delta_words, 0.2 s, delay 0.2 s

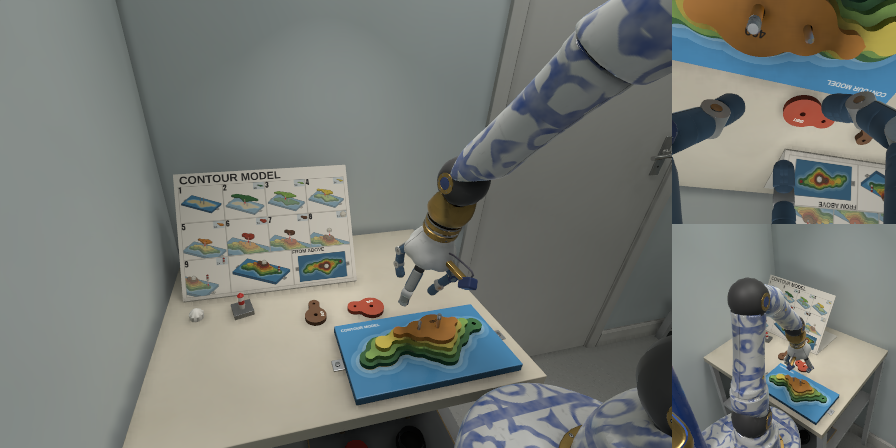R 153 412 530, -14 96 24, -99 -15 1, 62, tips 0 -39 146, 33 19 146, -34 19 146. Base. Camera 529, 0 46 89, 100 -1 0

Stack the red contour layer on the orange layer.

R left 62 down 29 away 59 tipaway 14 ccw 1 tipleft 9 open 3t500499501i502501501m498501501 B500500500
